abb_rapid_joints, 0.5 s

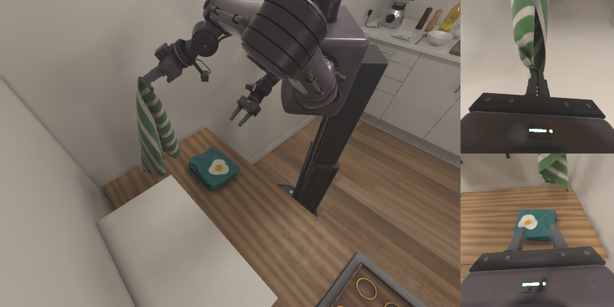R joints 39 70 -111 133 28 -14 36, 325 -59 1034, 57 68 -47, 77 -64 0, 50. L joints 152 44 -124 128 -71 -20 -3, 549 208 1395, 85 15 -50, -17 98 0, 2. Torso joints 906. Base. Camera 220 749 1725, 11 -65 -75, -99 -14 -3
T_ROB_R: MoveAbsJ [39.5,70.3,-111.3,132.7,28.5,-14.4,35.8], vmax, fine, tool0;
T_ROB_R: g_MoveTo 50.1;
T_ROB_L: MoveAbsJ [151.8,43.5,-124.0,127.6,-71.3,-19.6,-2.7], vmax, fine, tool0;
T_ROB_L: g_MoveTo 1.8;
Set_torso [905.8];
Set_base [0.0,0.0,0.0];

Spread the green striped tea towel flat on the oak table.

T_ROB_R: MoveAbsJ [40.3,69.9,-110.7,131.9,27.2,-14.6,37.4], vmax, fine, tool0;
T_ROB_L: MoveAbsJ [150.6,43.1,-124.5,126.0,-70.2,-20.1,-3.9], vmax, fine, tool0;
T_ROB_L: g_MoveTo 0.0;
Set_base [-89.8,-32.3,12.8];
